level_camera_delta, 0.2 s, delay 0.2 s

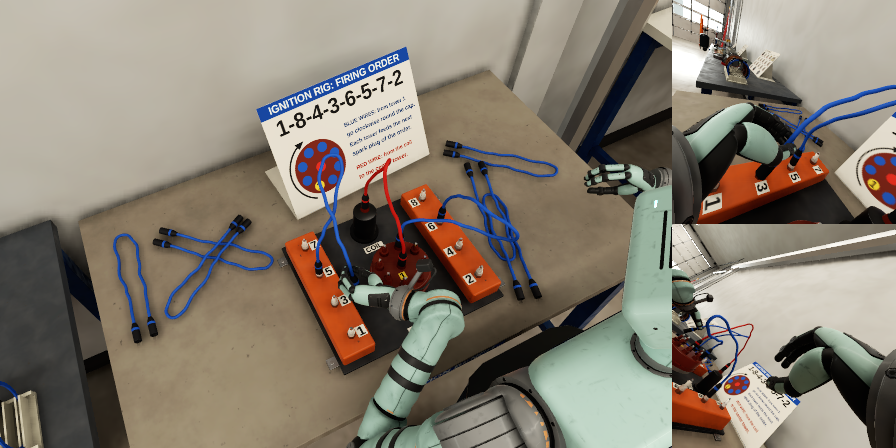R 504 816 642, -86 48 15, -49 -87 3, 22, tips 12 22 104, 20 57 105, 5 57 105. L 8 872 482, -34 39 85, 93 5 35, 1, tips 13 -35 102, 20 -50 104, 6 -49 104. Base. Camera 1052, -2 83 56, 100 3 0

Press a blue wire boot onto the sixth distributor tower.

R501500500500500500501t500500500i500500500m500501500 L584472509532491503499t501487494i499507497m499506497
